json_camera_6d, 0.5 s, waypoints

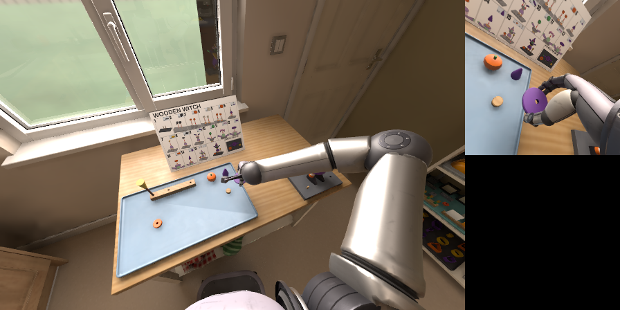R 35 93 651, -10 65 75, 3 -75 66, 52, tips 13 6 105, 20 70 105, 5 70 105, -8 34 49. Base. Head -7 49. Camera 658, 0 -66 -75
{"arm": {"position": [0.035, 0.093, 0.651], "rotation": [-0.994, -0.089, -0.059, 0.028, -0.754, 0.656], "gripper": 0.052, "thumb": [0.013, 0.006, 0.105], "index": [0.020, 0.070, 0.105], "middle": [0.005, 0.070, 0.105], "ring": [-0.008, 0.034, 0.049]}, "base": [0.000, 0.000, 0.000], "head": [-0.128, 0.848]}

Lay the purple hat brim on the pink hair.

{"arm": {"position": [0.154, 0.026, 0.611], "rotation": [-0.977, 0.070, -0.202, -0.187, -0.738, 0.648], "gripper": 0.038, "thumb": [0.013, 0.015, 0.105], "index": [0.020, 0.066, 0.105], "middle": [0.005, 0.066, 0.105], "ring": [-0.008, 0.036, 0.047]}, "base": [0.000, 0.000, 0.000], "head": [-0.129, 0.848]}
